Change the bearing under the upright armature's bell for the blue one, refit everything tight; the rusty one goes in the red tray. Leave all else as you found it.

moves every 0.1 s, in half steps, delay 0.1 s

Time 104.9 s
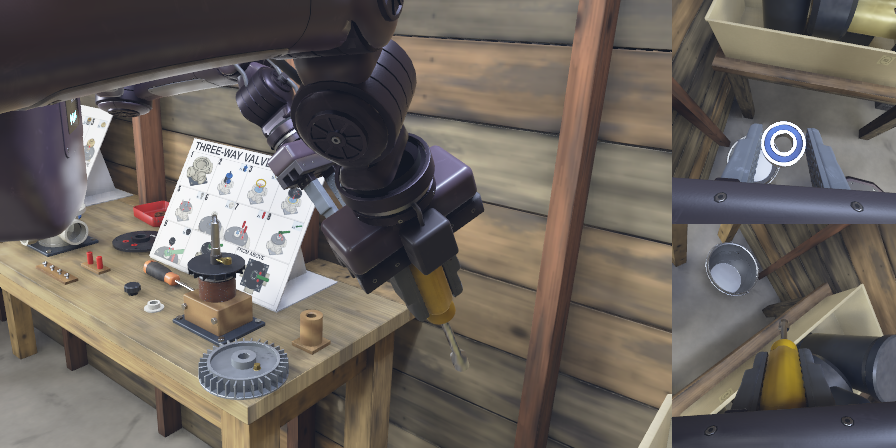C520 R521562372536584541580450531026e461505281 L505574455557573462444500417038e404538526

B494512548
B492514557
B492516564
B491517570
B490518574
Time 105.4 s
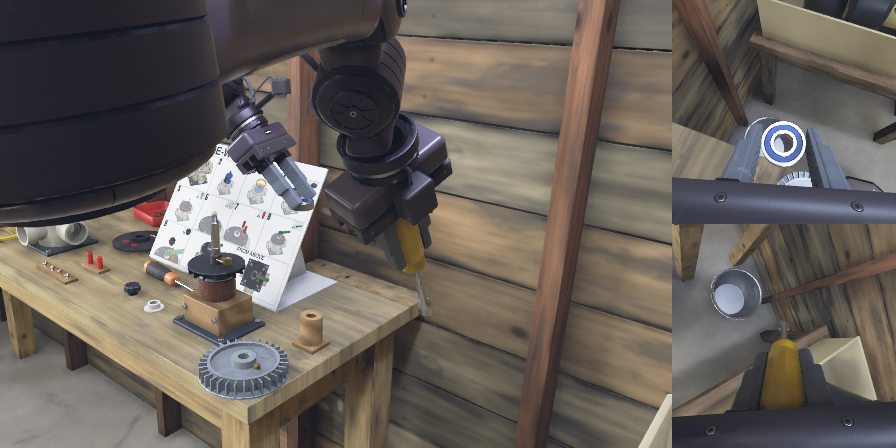C520 R517562404527584548572450548026e480505303 L485574482564572474463500407038e369538530

B490519577
B490519577
B490518576
B490517573
B491516568
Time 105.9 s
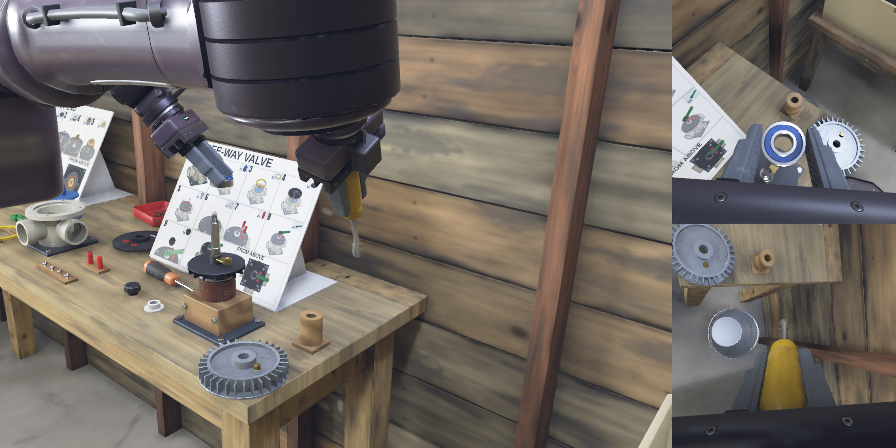C520 R502562446512584553555450566026e495505338 L448574511569572494492500400038e323538523

B492515562
B494513554
B495511545
B496509535
B497506524
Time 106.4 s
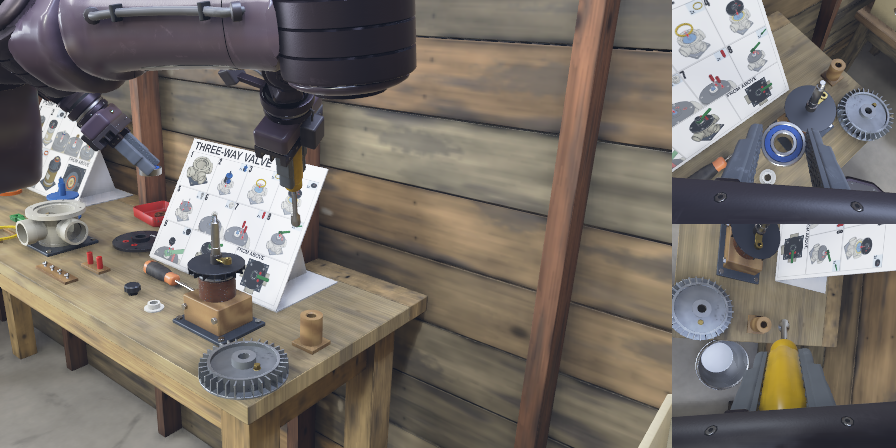C520 R483562472501584555540450577026e499505363 L417574524569572508513500401038e295538512

B498503513
hold
hold
hold
hold
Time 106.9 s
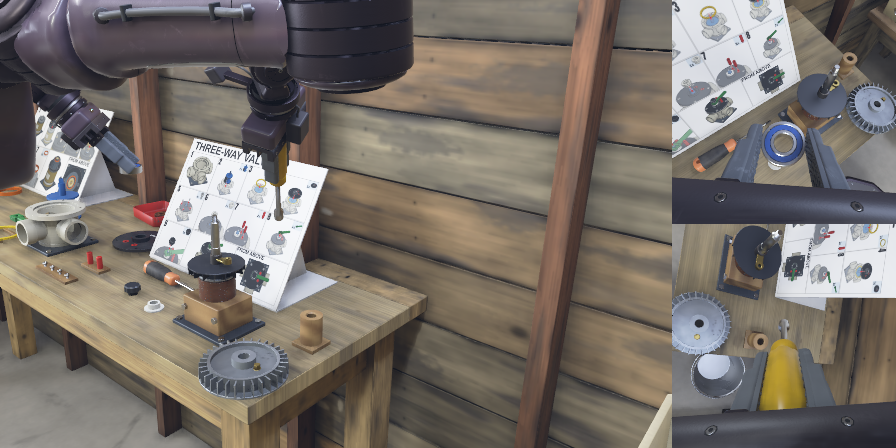C520 R480562475499584555537450578026e500505366 L412574525568572511516500401038e292538510

hold
hold
hold
hold
hold
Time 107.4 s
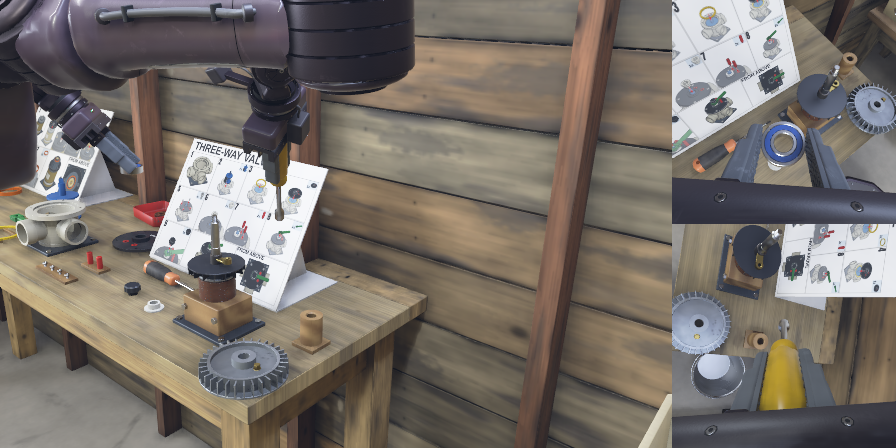C520 R480562475499584555537450578026e500505366 L412574525568572511516500401038e292538510

L519506489500502500500
L543514479500506500500
L571520467500514500500
L591524458502522499500
L596528454502526499500
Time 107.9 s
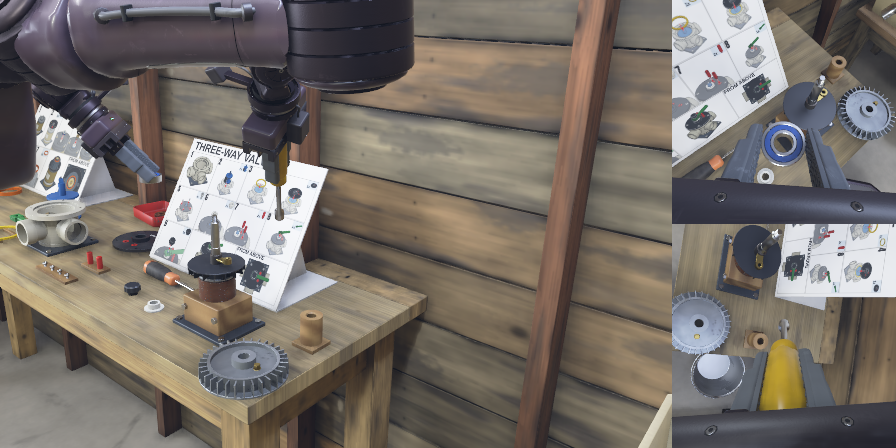C520 R480562476499584555538450578026e500505366 L427578519569572504506500400038e307547514

L588530456502528499500
L559530466500522500500
L532528479500514500500
L509518492
L497506499500502500500
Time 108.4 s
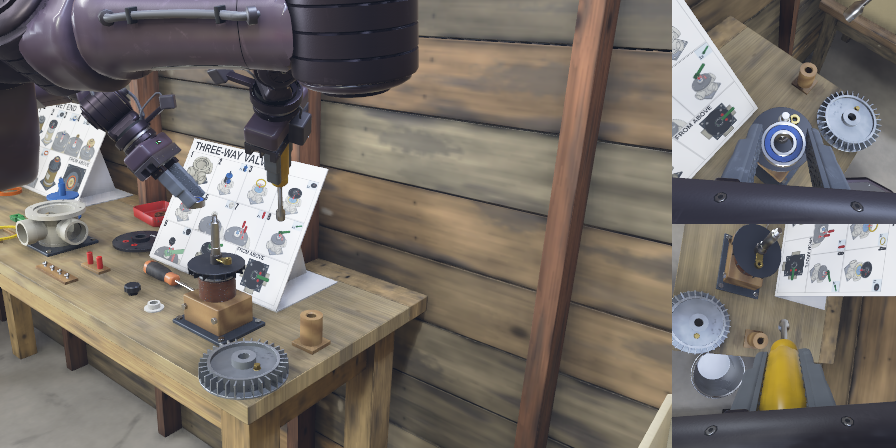C520 R480562475499584555538450578026e499505366 L443586512568573492489500401038e322552515

L496498500
hold
L500498500
L510498498
L522500495
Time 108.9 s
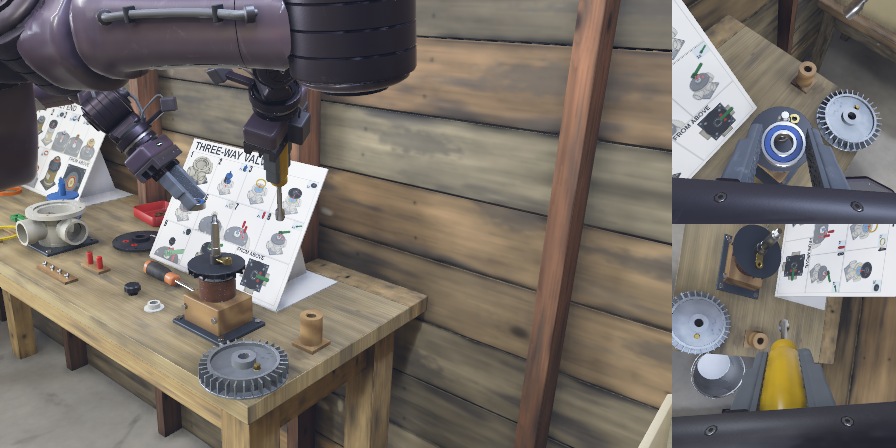C520 R480562475499584555538450578026e499505366 L443586512568573492488500401038e323552515

L528502494
L528504494501500497500
L522508495
L515514495
L507518497
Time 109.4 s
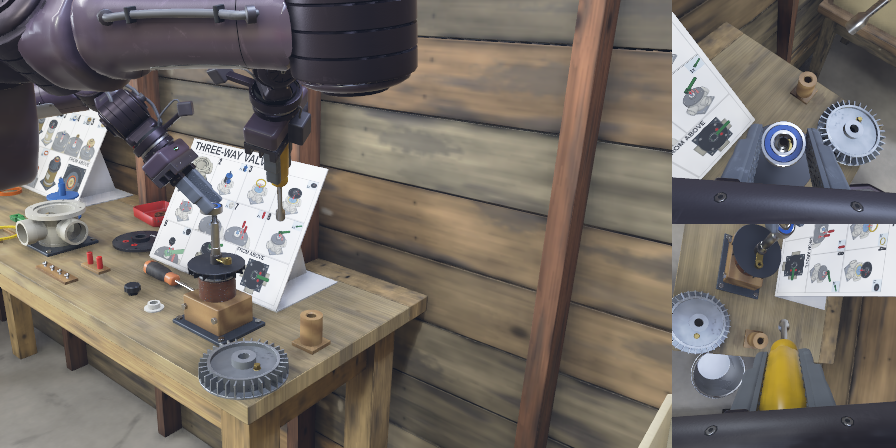C520 R480562475499584555538450578026e499505366 L451589511569572492488501401038e330554515

L499520498
L496520500
L496522500
L497528499
L497534499
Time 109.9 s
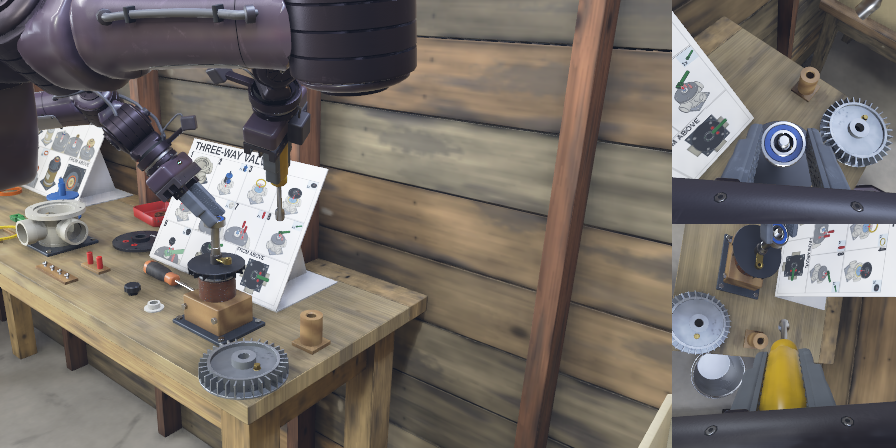C520 R480562475499584555538450578026e499505366 L451596511569572492488501401038e329556513

L497540499
L497540499
L497536499
L497530499
L497522499
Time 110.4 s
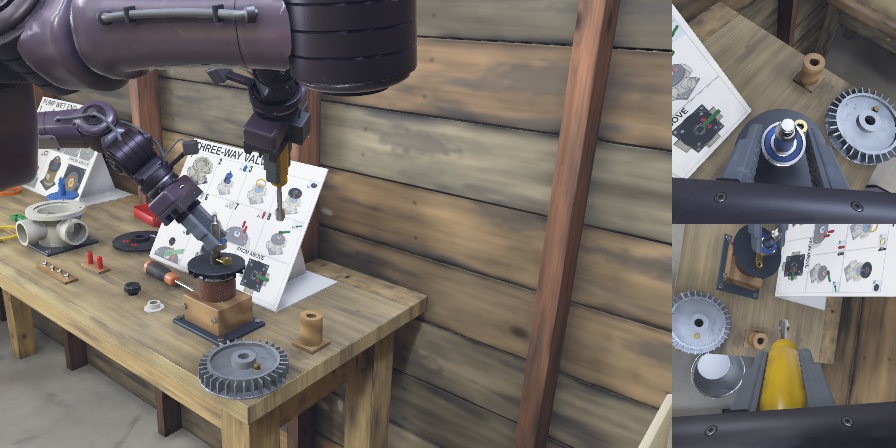C520 R480562475499584555538450578026e499505366 L451606511569572492488501401038e328559511

L497518499
L497518499
L497524499
L497530499
L498532501
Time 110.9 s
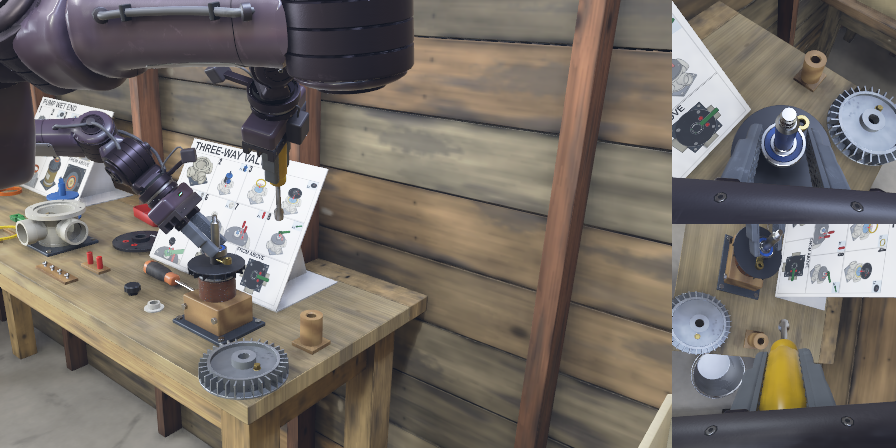C520 R480562475499584555537449578026e500505366 L451608511571570492488501401038e327559510

L498534501
hold
hold
hold
hold
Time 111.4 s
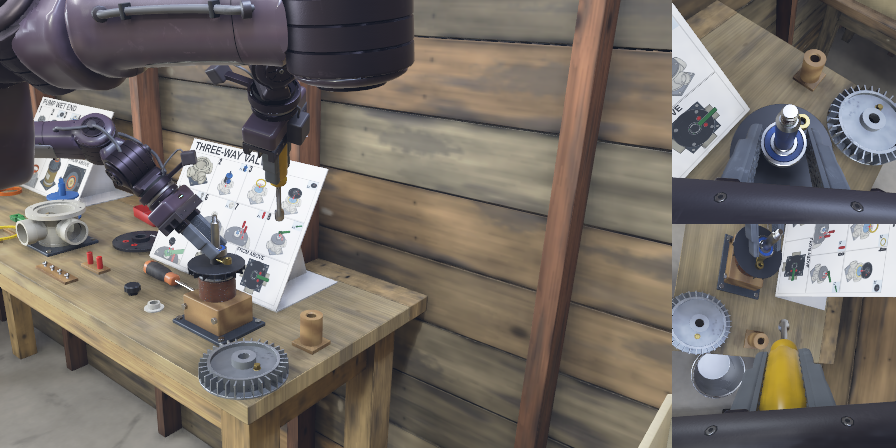C520 R480562475499584555537450578026e500504366 L451609511571570491487501401038e327560510

L496518500
L496508500e507506495
L496500500
L497492499
L497490499
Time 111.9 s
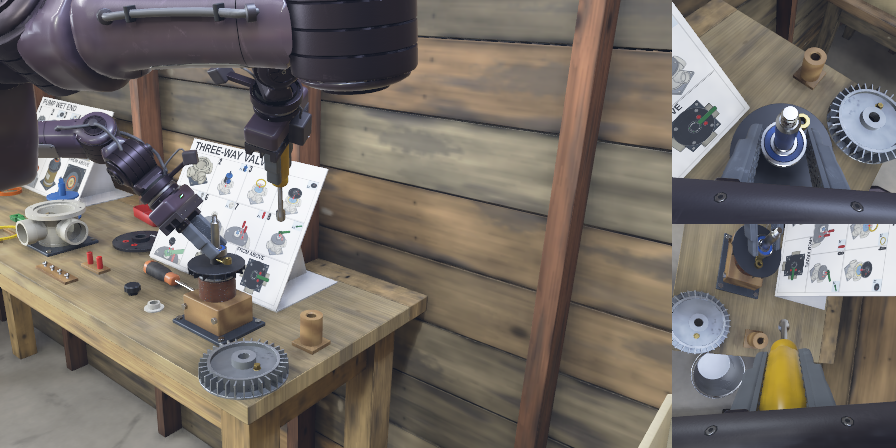C520 R481562476499584555538450578026e500505366 L451609511569572492487500401038e328560510

hold
hold
hold
L498490501500498500517
hold
hold
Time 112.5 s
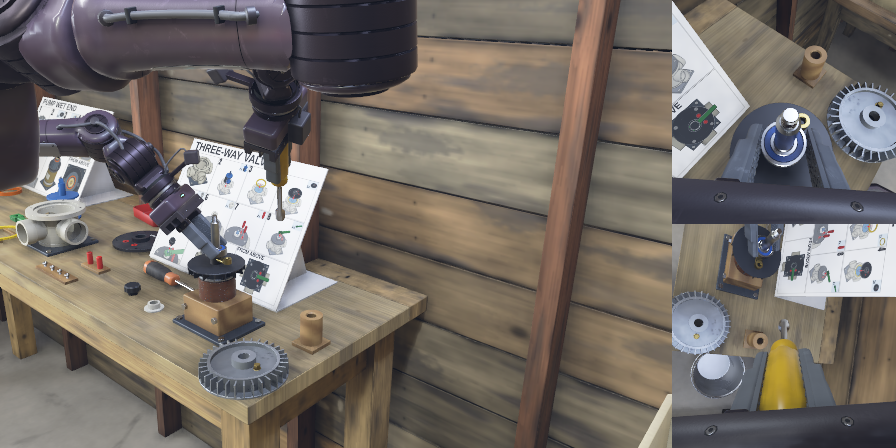C520 R480562476499584555538450578026e499505366 L451609511568573492488500401038e328560510

hold
L490506498
hold
L496498500
L497478499
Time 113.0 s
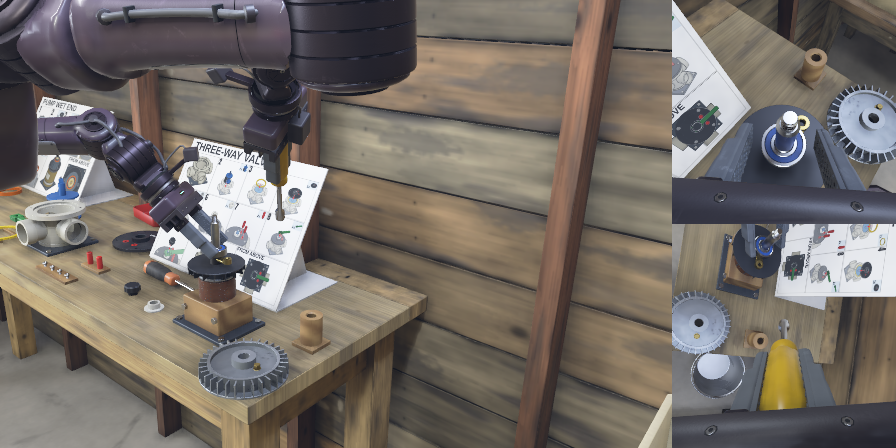C520 R480562475499584555538450578026e499505366 L451607511569572492488500401055e328560510

L497456499500500500503
L495440498
L496430495
L502424480
L510422458500498500500
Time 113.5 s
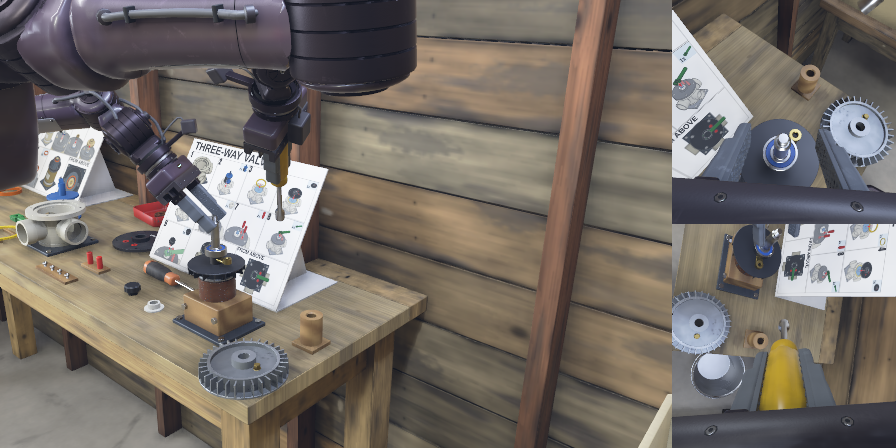C520 R480562475499584555538450578026e499505366 L452591509569572492489500401058e330555514

L518442427501496502500
L526472399502496504500
L529510391500496504500
L526544395499496503500
L520572411501496502500
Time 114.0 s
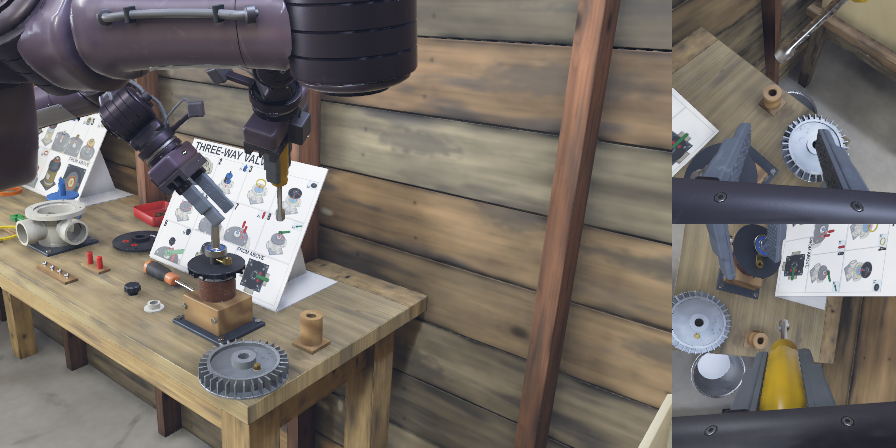C520 R481562475499584555538450578026e499505366 L459588484567574495492500400058e343559511

L515590428501496502500
L509606446
L506612463500498500500e493526473
L502604480e492520477
L500586491
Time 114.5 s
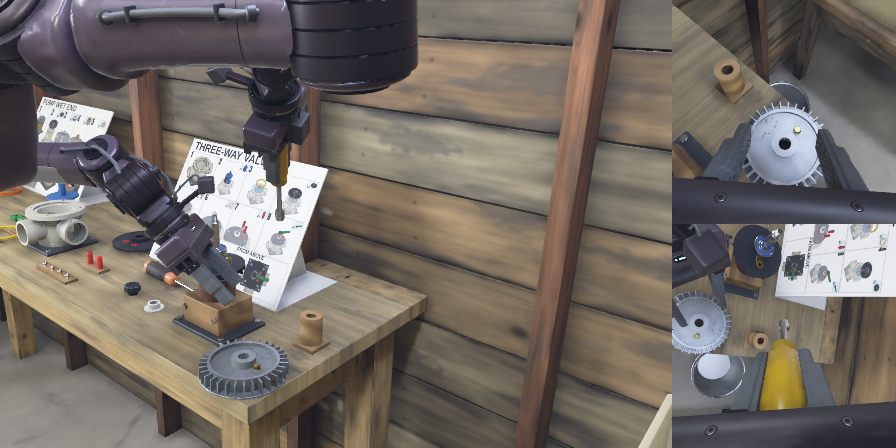C520 R480562475499584555537450578026e500505366 L463616470566575497495500400058e344566502

L499560498
L497536499
L496514500
L496504502
hold
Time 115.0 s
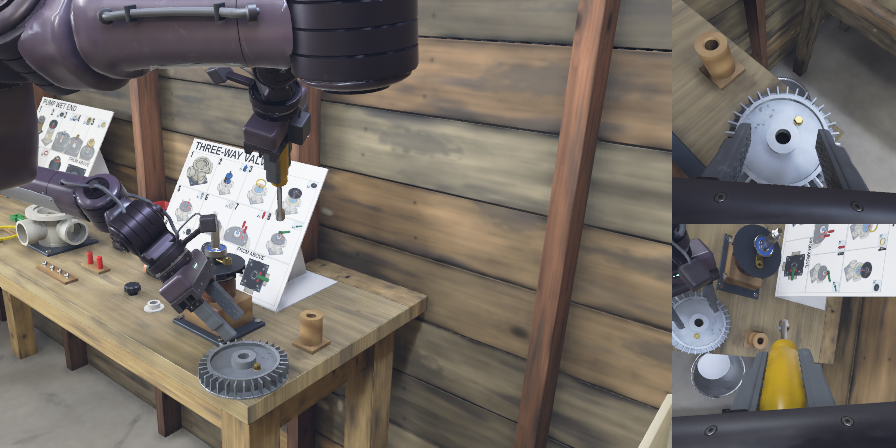C520 R480562475499584555538450578026e500505366 L463625470566575497495500400058e344567501

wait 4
L496498500
hold
hold
hold
L508514499
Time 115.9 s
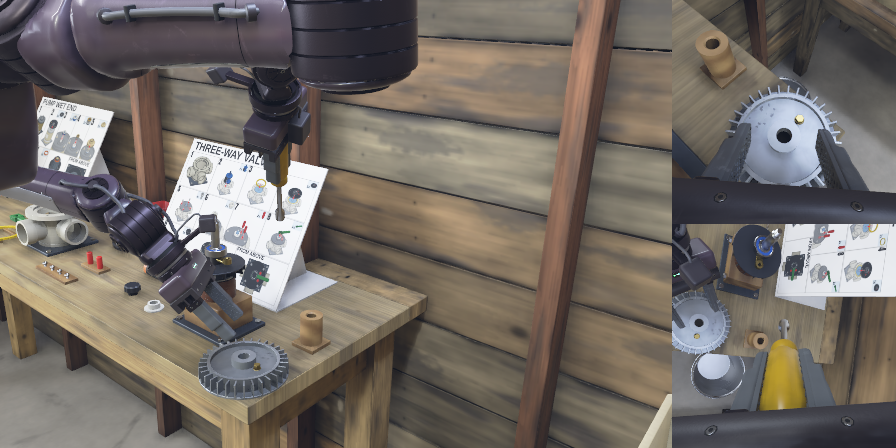C520 R480562475499584555538450578026e500505366 L463625470566575497495500400058e344567501

L518532497
L520544496
L515550495
L507542497
L502528499499498498460
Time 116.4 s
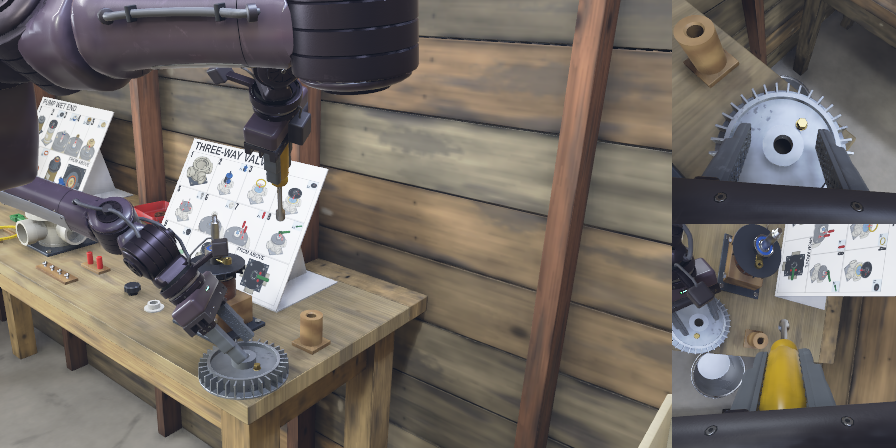C520 R481562475499584555538450578026e500505366 L468637470566575497495500400058e349569498

L497514499499498498460
L497506499500500500460
hold
hold
L498498501500500500460
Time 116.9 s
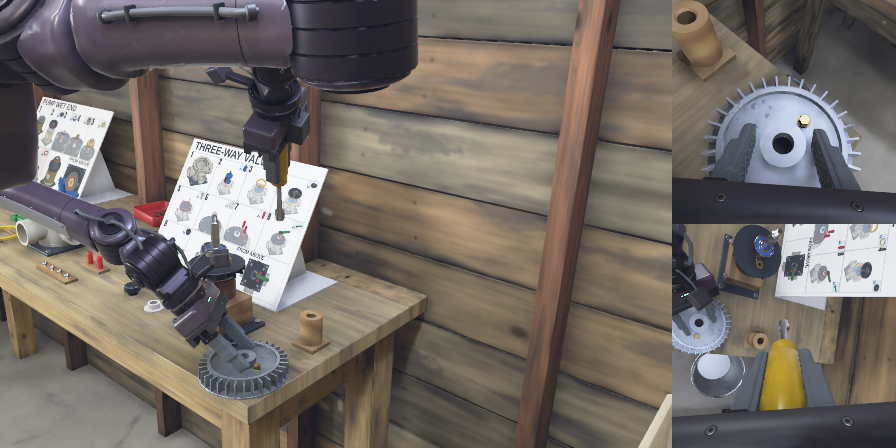C520 R480562475499584555537450578026e500505366 L468639469566575497495500400039e350569497

L497498499500500500461
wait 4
L497486499
L496472500
L498444501
L494418501e488492514
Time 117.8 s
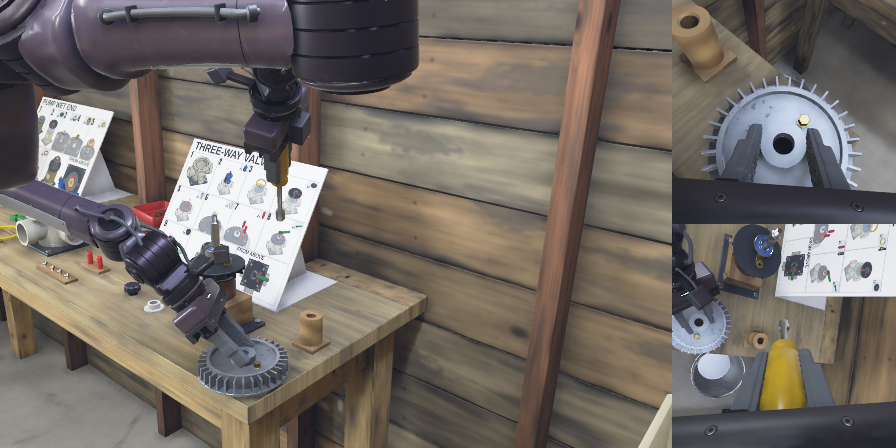C520 R481562475499584555538450578026e500505366 L468635470566575497495500400039e349568499

L486396504e484492518
L475386507e481490521
L464380513e478488520
L453384518499502498500
L444392526
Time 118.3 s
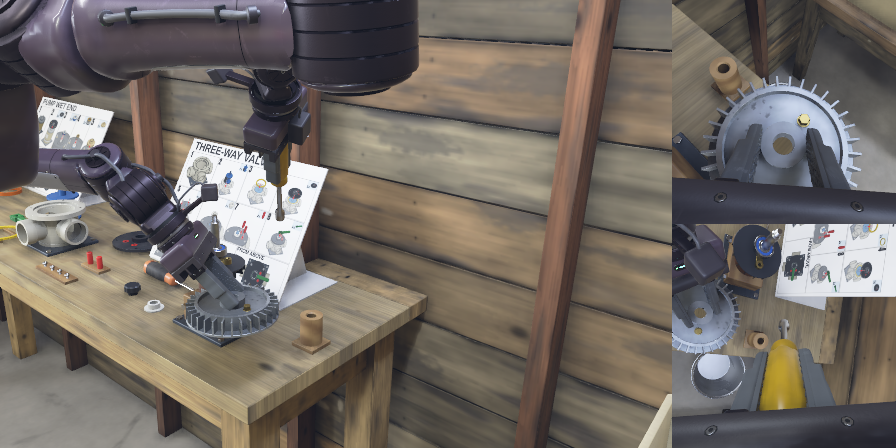C520 R480562475499584555538450578026e500505366 L462607472566575497495500400039e342565504

L435398537
L435408552500502500500
L441420569
L463438590500502500500
L488456603
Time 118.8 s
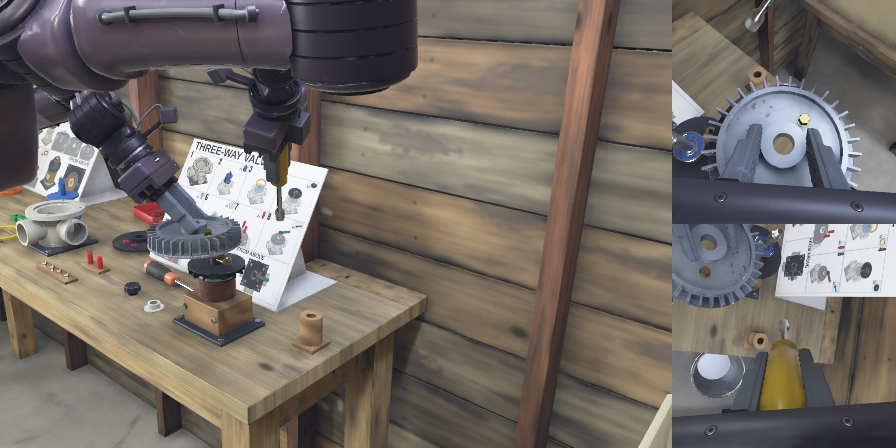C520 R480562475499584555537449578026e500505366 L446582486566575495493499400039e333557513

L513476606500502500500
L528494595
L527508567e514496503
L517514539
L503510516502500499500
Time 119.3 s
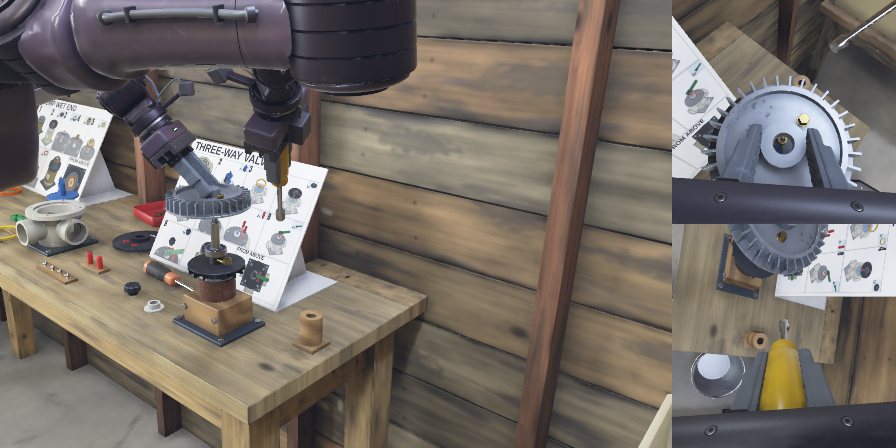C520 R481562476499584555538450578026e499505366 L451580510566575494492499400039e335553516

hold
hold
hold
L499508498
L499520498
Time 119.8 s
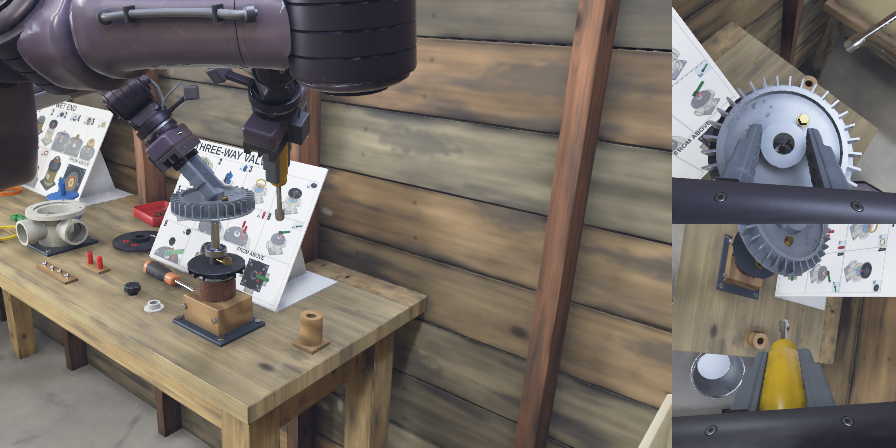C520 R480562475499584555538449578026e499505366 L451582511566575494492500400039e335553516

L497522497
L496520500
L495520498
L495522498
L497526499
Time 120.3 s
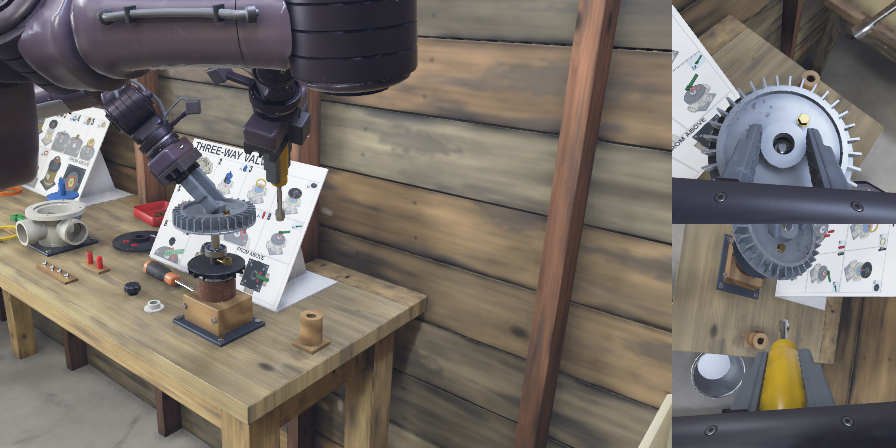C520 R480562475499584555538450578026e499505366 L451589511566575494492500400039e333555514

L497534499
L497540499
L496540500
L495536498
L496530500
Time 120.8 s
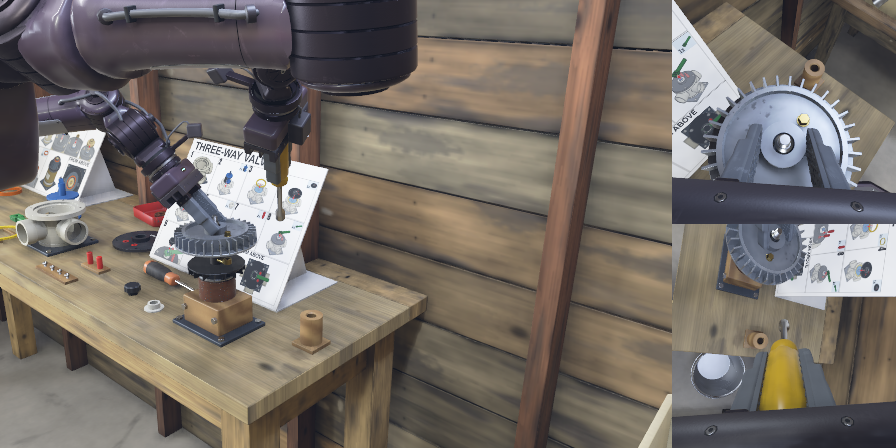C520 R480562475499584555538450578026e499505366 L452600511566575494492500400039e331558511

L497522497
L497514497
L497500499
L496498500
hold
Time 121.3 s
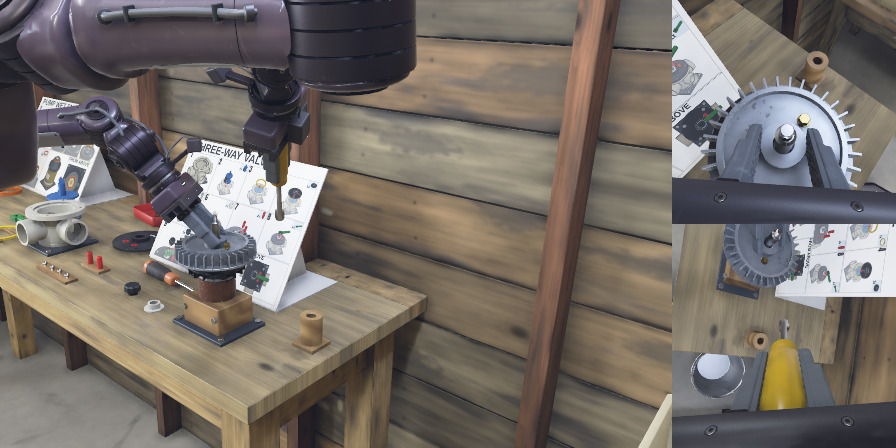C520 R480562475499584555538449578026e499505366 L452604511566575494492500400039e330559511

hold
hold
L497500499500500500519
hold
hold
hold
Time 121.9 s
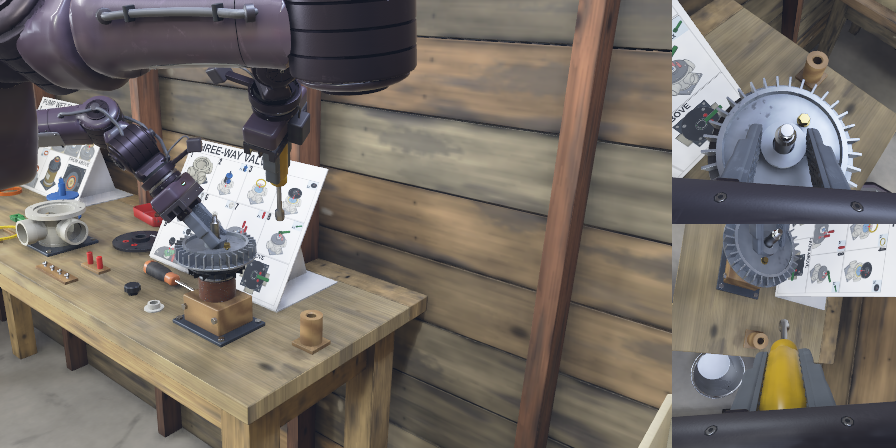C520 R480562475499584555538449578026e499505366 L452604511566575494491500400039e330559511

hold
hold
R491492504497498499500 L496484500
R481482517491494500500 L496462500
R471478534480488500500e521412589 L488448503500498500500
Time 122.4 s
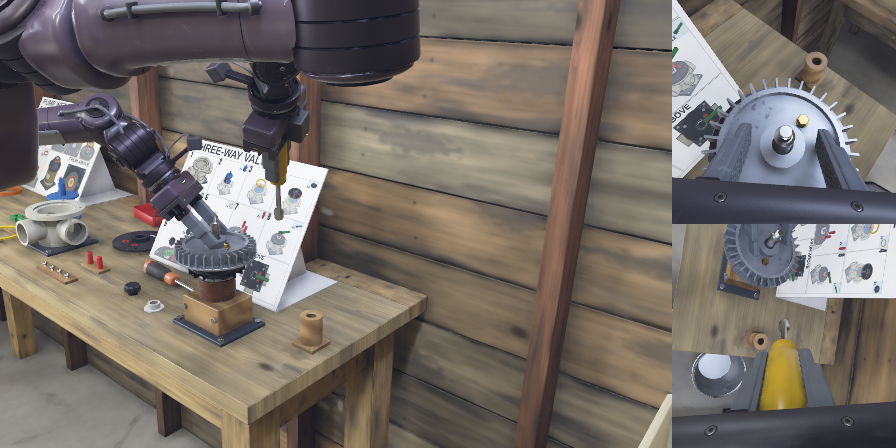C520 R479561477498585552536452580026e501499370 L451600511566575494492500400058e330558512

R457484551473484499500e517406630 L475448507500496500500
R444492561468480496500e504412655 L461452515500494500500
R439496566465478495500e482418665 L433464522500488500500
R440500567465478494500 L409472526498484501500
R442504567464478492500 L391482530499482503500e406480489
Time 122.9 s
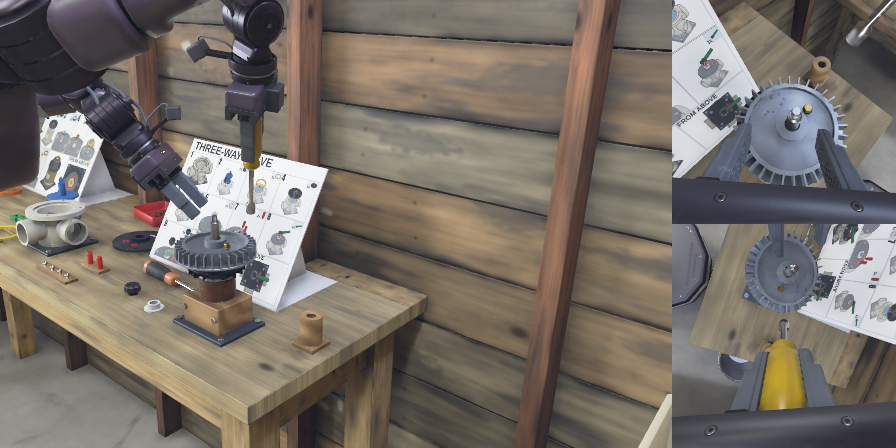C520 R466559494494597523518479596026e498476411 L437589516566575500501499400058e318554513

R443510564465478489500 L382490534501480502500
R454518550474482490500 L382500536501478502500
R470520532484488494500 L391506534501480502500
R488514514492494497500 L416512523501484502500
R500506500 L448518511501490502500
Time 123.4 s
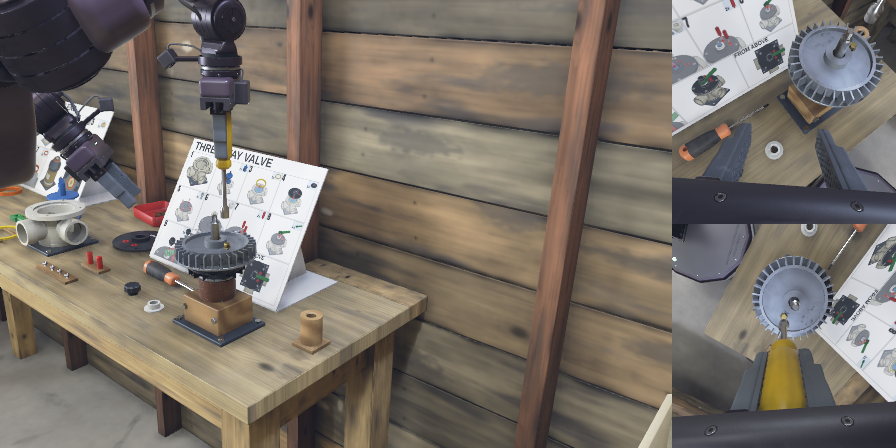C520 R455564506500600500504500600026e483472439 L407590525563576512519500402058e289541505

L476516504
hold
hold
hold
hold
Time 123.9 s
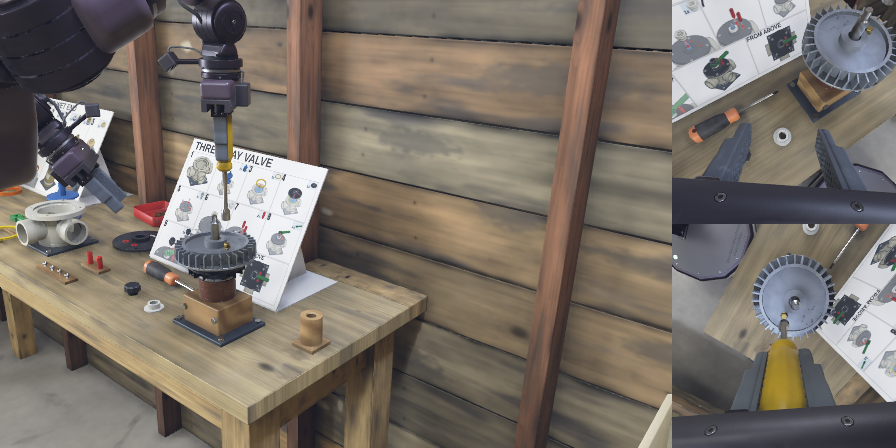C520 R455564506500600500504500600026e483472439 L404592526563577514521500402058e286539504

hold
hold
R504498494 L501498493
hold
L502500495
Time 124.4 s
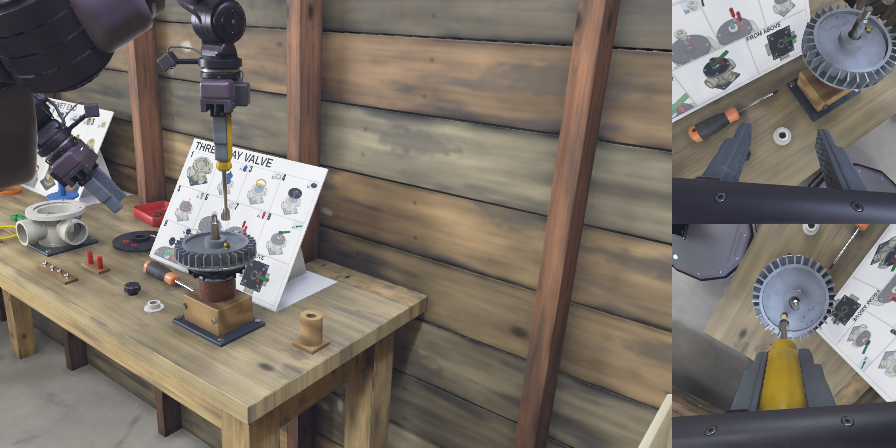C520 R456564506500600500504500600026e483472439 L404592525563577513521500402058e286539504

L501500497
hold
R501502497
R501518497
R500534496
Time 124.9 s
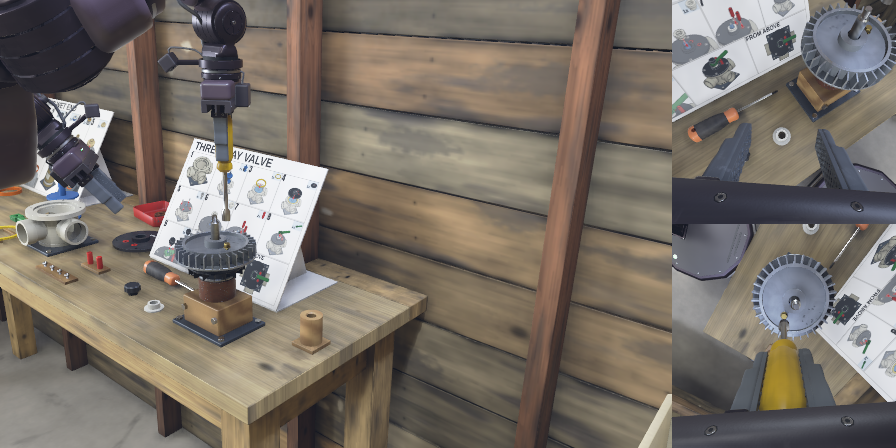C520 R456566506500600500504500600026e483473440 L404592525563577513521500402058e286539504

R501542497
R501540497
R500528496
R498518496
R500514496
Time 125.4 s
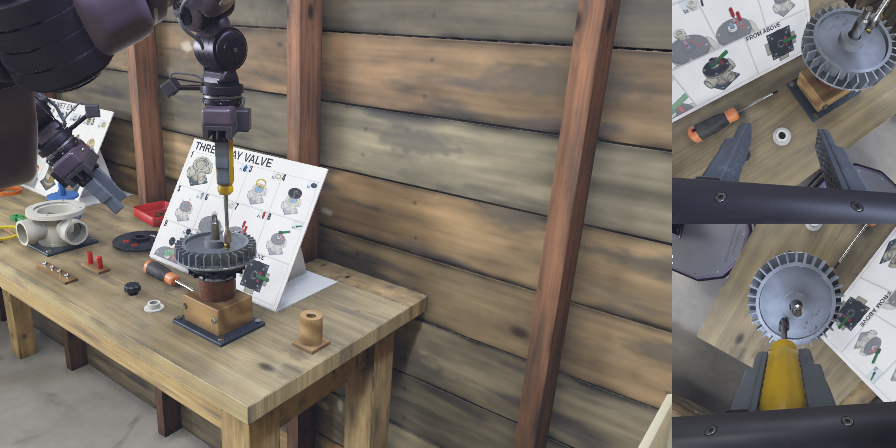C520 R456575506500600500504500600026e484477442 L404592525563577513521500402058e286539504

R501510497
hold
R501500497
hold
hold
R500498496500528500500
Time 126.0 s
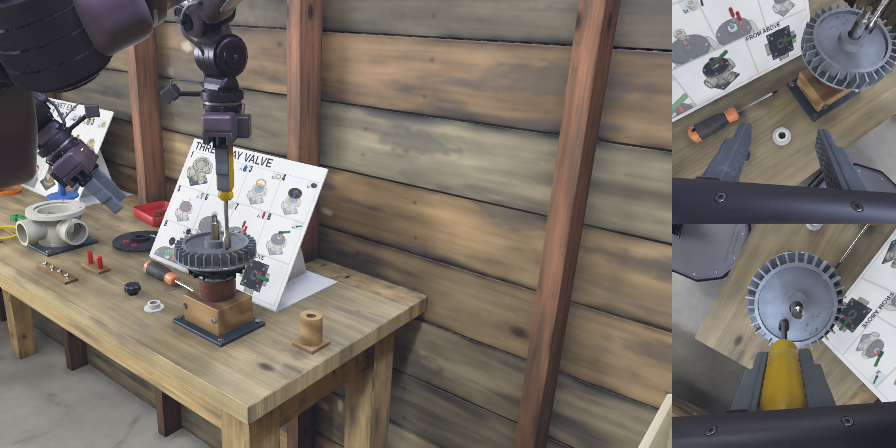C520 R456577506500600500504500600026e484478442 L404592525563577513521500402058e286539504

R498498496500560500500
R498498496500588500500
R498498496500606500500e507524506
R498498496500612500500
R498498496501614502500e502510504
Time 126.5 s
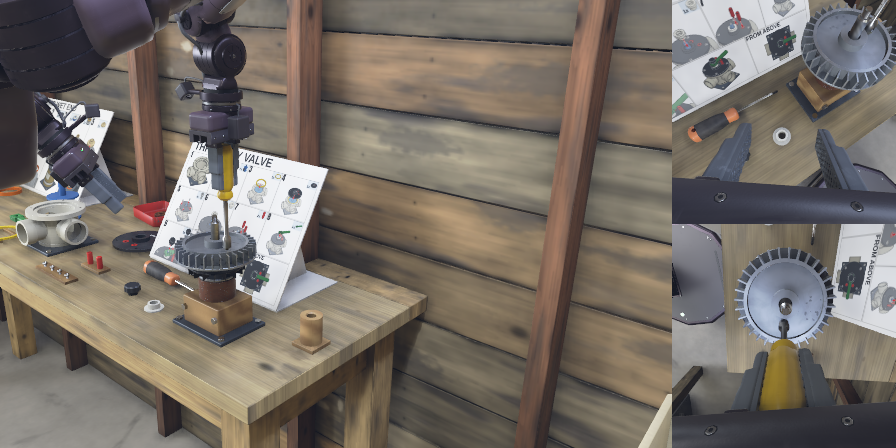C520 R455577506501600500570500572026e487484443 L404592525563577513521500402058e286539504

R500498496501614502500e499502503
R498498496501614502500e497500503
R499498498500616500500e498504505
R497498499500614500500e496502506
R499498498500614500500e497502503
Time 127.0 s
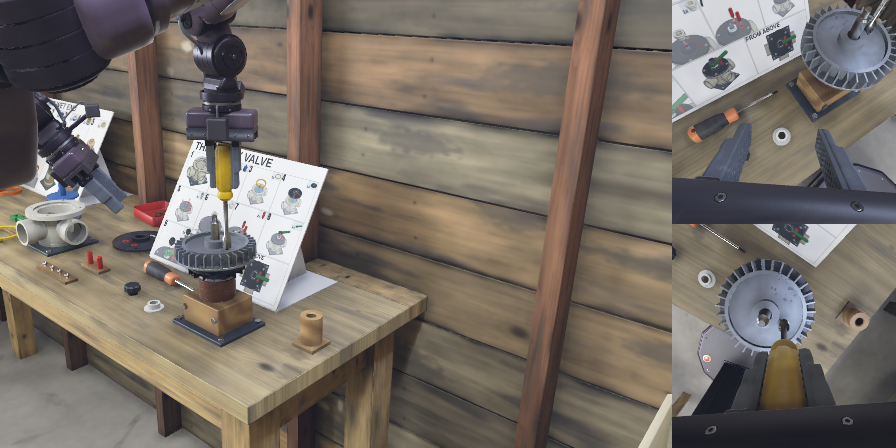C520 R455577506500600500596500471026e486484443 L404592525563577514521500402058e286539504

R499498498501616502500e497500503
R499498498501616502500e499502503
R499498498500614500500e500506504
R499498498502614499500e499504503
R499498498502614499500e501504502
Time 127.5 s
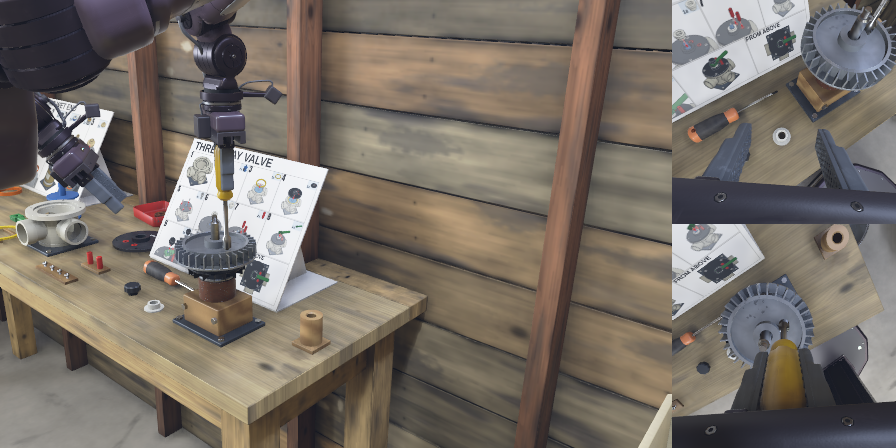C520 R455577506500600499518499402026e486484443 L404592525563577513521500402058e286539504

R501498497500614500500e497500503
R502498499501616502500e499502503
R501498497502616499500e498500501
R501498497502614499500e499502503
R501498497502614499500e499502503
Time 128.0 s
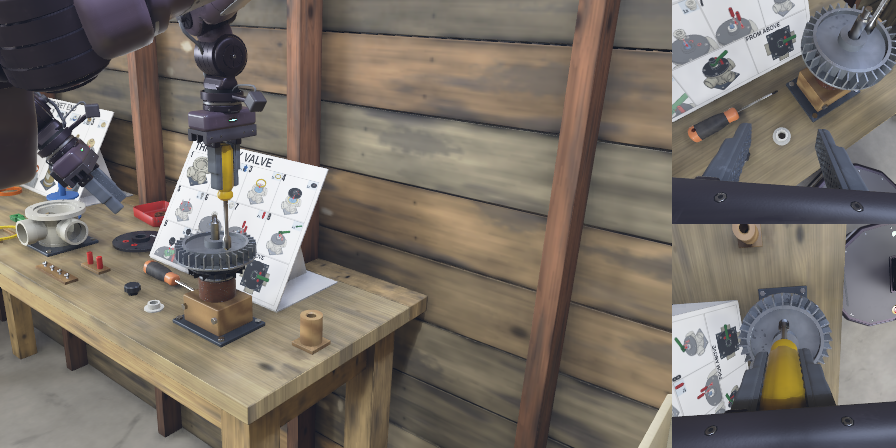C520 R455577506500600499421500439026e486484443 L404592525563577513521500402058e286539504

R501498497500616500500e501506502
R501498497500616500500e497500503
R501498497502612499500
R500498496502594499500e504512500
R503498497502572499500
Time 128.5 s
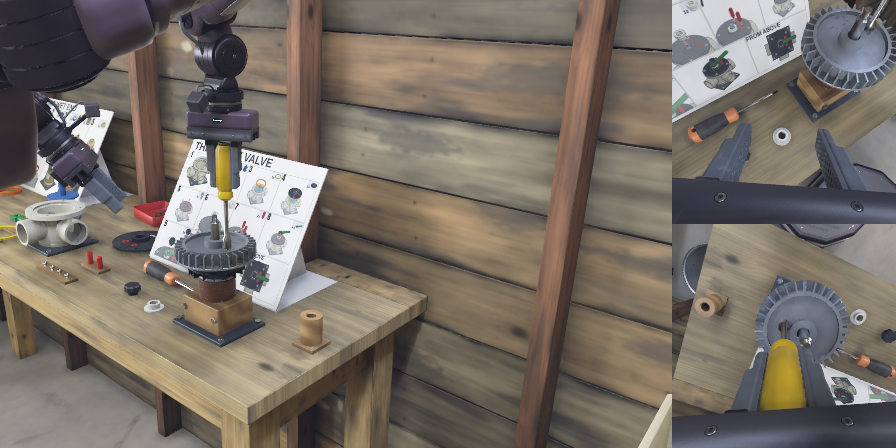C520 R455577506500600499408500540026e487485443 L404592525563577513521500402058e286539504

R501488497
R501480497500500500500
R501484497502466499500
R500494496500440500500
R500498496500416500500e487480506
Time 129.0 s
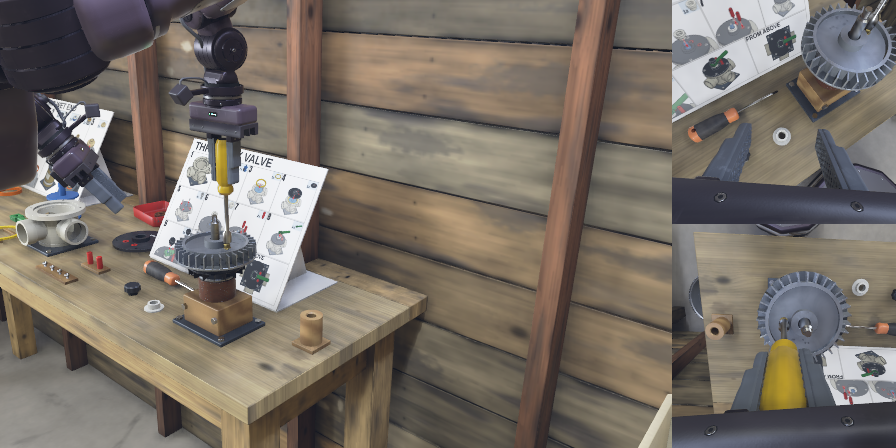C520 R456574506500600500411500545026e487484442 L404592525563577513521500402058e286539504

R499498498500396500500
R499496498500390500500
R498498496500388500500
R499498498500388500500
R498498496500388500500
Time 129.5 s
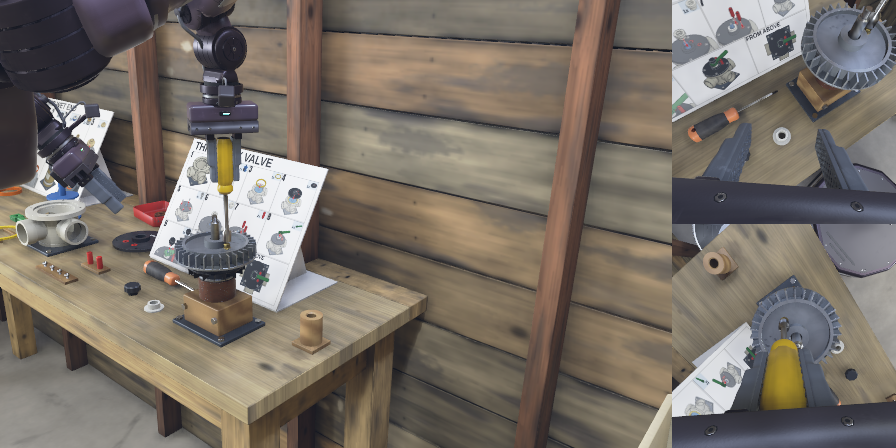C520 R455574506500600500414500449026e484478442 L404592525563577513521500402058e286539504

R500498496500388500500e482476503
R500498496500388500500
R499498498500388500500e479474502
R498498496501388502500
R500498496501388502500e492490501
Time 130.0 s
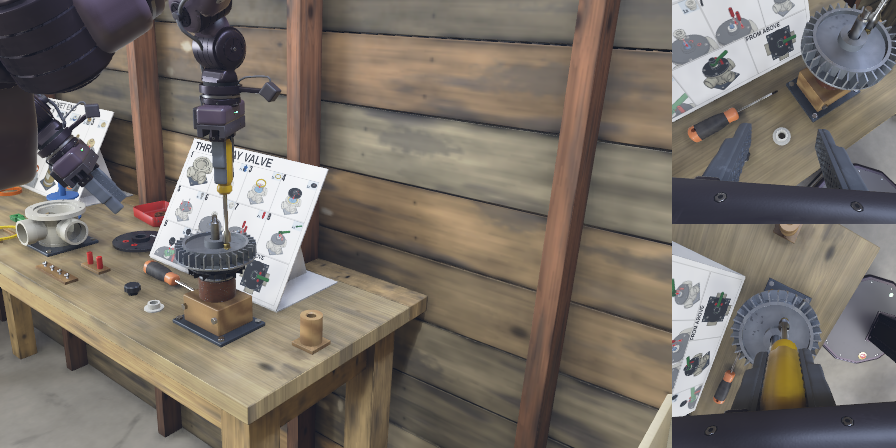C520 R455575506500600499503499400026e480471442 L404592525563577513521500402058e286539504

R500498496502388499500e499502503
R501498497502388499500
R502498495500388500500e500504504
R500498496500388500500e506510504
R500500496500388500500e502504504
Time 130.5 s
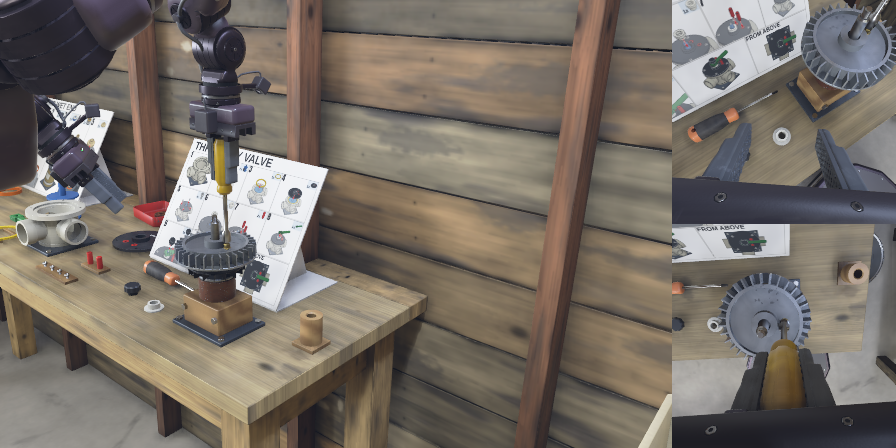C520 R455574506500600500589500455026e480471442 L404592525563577513521500402058e286539504

R500498496500388500500e499504503
R500498496500388500500
R502498495500388500500e499502503
R501496497500388500500e502504504
R501498497501388502500e500504504
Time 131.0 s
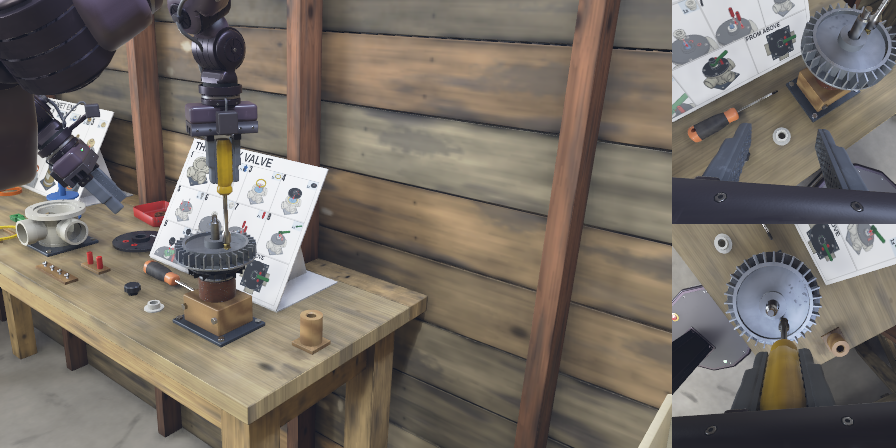C520 R455574506500600500582500557026e480471442 L404592525563577513521500402058e286539504

R503498497500390500500e497502503
R503498497500406500500e500504504
R501498497500428500500
R501498497500460500500
hold
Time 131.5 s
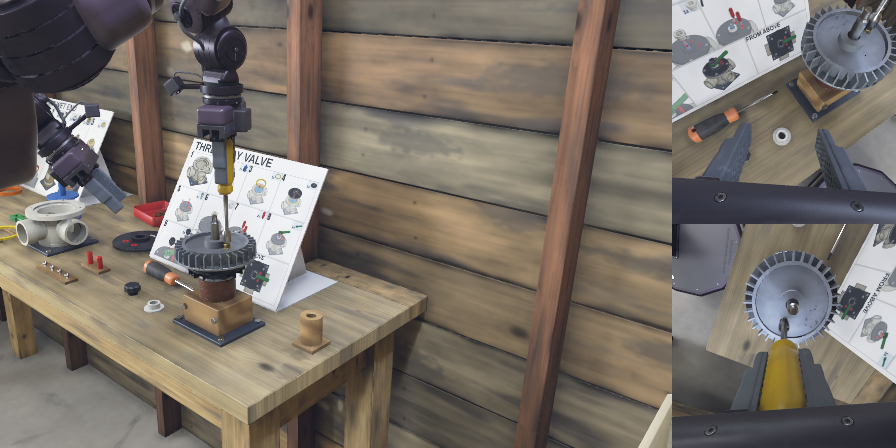C520 R456574506500600500512500599026e479470442 L404592525563577513521500402058e286539504

R498498496500498500500
hold
hold
R501500497
R501504497
R501506497
